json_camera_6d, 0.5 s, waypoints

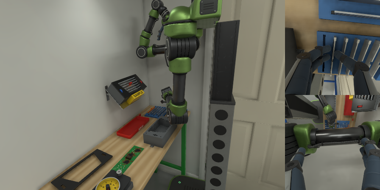R 190 -428 1146, 8 95 30, -92 -5 40, 126, tips 0 -75 146, 12 74 147, -12 74 147. L 242 170 1318, 7 95 30, 50 -30 81, 8, tips 0 12 145, 12 -12 147, -12 -12 147. Base. Camera 1471, -7 -95 -31
{"right": {"position": [0.190, -0.428, 1.146], "rotation": [-0.396, 0.309, -0.865, -0.915, -0.055, 0.400], "gripper": 0.126, "thumb": [0.000, -0.075, 0.146], "index": [0.012, 0.074, 0.147], "middle": [-0.012, 0.074, 0.147]}, "left": {"position": [0.242, 0.170, 1.318], "rotation": [-0.863, -0.092, 0.497, 0.500, -0.299, 0.813], "gripper": 0.008, "thumb": [0.000, 0.012, 0.145], "index": [0.012, -0.012, 0.147], "middle": [-0.012, -0.012, 0.147]}, "base": [0.000, 0.000, 0.000]}

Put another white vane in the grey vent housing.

{"right": {"position": [0.190, -0.428, 1.146], "rotation": [-0.396, 0.310, -0.864, -0.915, -0.056, 0.399], "gripper": 0.126, "thumb": [0.000, -0.075, 0.146], "index": [0.012, 0.074, 0.147], "middle": [-0.012, 0.074, 0.147]}, "left": {"position": [0.243, 0.178, 1.320], "rotation": [-0.863, -0.093, 0.497, 0.500, -0.301, 0.812], "gripper": 0.000, "thumb": [0.000, 0.009, 0.146], "index": [0.012, -0.007, 0.147], "middle": [-0.012, -0.007, 0.147]}, "base": [0.000, 0.000, 0.000]}
